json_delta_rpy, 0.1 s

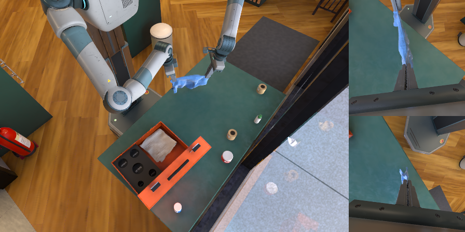R 395 67 138, 7 21 -97, -76 65 9, 3. L 529 213 136, -22 -10 -97, -73 68 9, 2. Base. Camera 920 -534 1103, -33 37 -87, 76 65 -1

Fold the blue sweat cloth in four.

{"right": {"position": {"x": 9.7, "y": -8.6, "z": -11.3}, "rotation": {"roll": 0.8, "pitch": 0.7, "yaw": 0.2}, "grip": 0.00}, "left": {"position": {"x": 9.5, "y": -8.8, "z": -11.4}, "rotation": {"roll": 0.6, "pitch": 0.8, "yaw": -0.4}, "grip": 0.00}}
